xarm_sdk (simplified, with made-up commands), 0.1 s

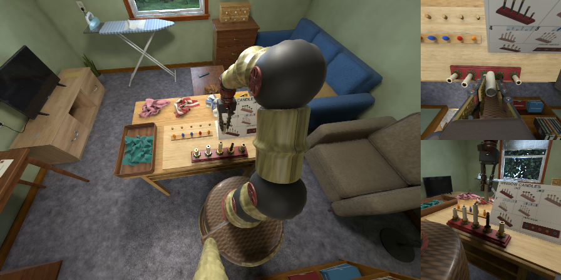R 445 -144 259, -14 5 -99, -27 -96 -1, 23. Camera 37 159 925, 46 -24 -85, -45 -89 0
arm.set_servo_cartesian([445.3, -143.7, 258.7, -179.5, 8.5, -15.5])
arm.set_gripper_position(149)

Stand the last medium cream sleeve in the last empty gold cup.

arm.set_servo_cartesian([405.7, -166.3, 257.4, -179.8, 9.1, -18.6])
arm.set_gripper_position(83)
